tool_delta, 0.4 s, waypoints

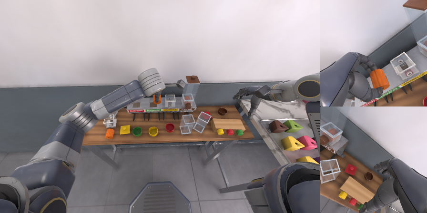R 370 376 325, 0 100 0, -4 0 100, 96, tips 15 -12 123, 21 106 124, 4 106 125, -13 107 122, -28 104 102. L -17 397 415, -1 99 13, 4 13 -99, 41, tips 15 -18 124, 23 -74 125, 6 -74 125, -10 -43 56, -22 -42 51. Base. Camera 1420, 0 76 65, 100 0 0

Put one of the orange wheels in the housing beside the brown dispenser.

R500500500500500500500 L571474483504501500485t501481496i499510498m500510497r500500500l501501501 B500500500
